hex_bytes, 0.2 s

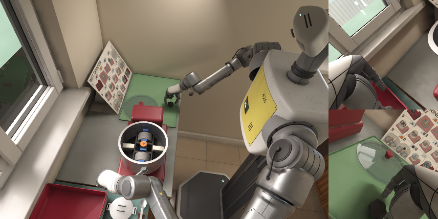R 131 1056 974, -1 100 0, -100 -1 4, 30, tips 13 19 134, 16 83 135, 7 47 80, -11 43 72. L -158 899 347, -15 99 8, 88 17 -44, 19, tips 15 -26 134, 16 -76 135, 7 -46 80, -11 -44 71. Base. Camera 1101, 6 76 65, 100 -8 0

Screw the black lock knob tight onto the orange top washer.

7FF800885800800800B6E800800800800800800800800800800800800800800800800800800CFA800800800800800800800800800800800800800800800
